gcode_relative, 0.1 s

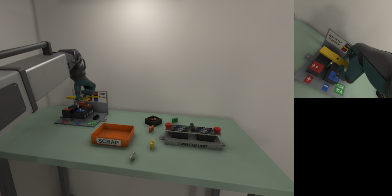R 766 259 940, -2 8 -100, 99 11 -2, 2, tips 18 31 104, 18 63 105, 7 33 71, -8 29 65, -17 31 57. Base. Camera 172 -242 1157, 92 27 -27, 29 -96 2

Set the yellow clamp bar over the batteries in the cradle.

G91 G1 X-0.3 Y1.3 Z-5.5 A0.0 B0.0 C0.3 S0.0
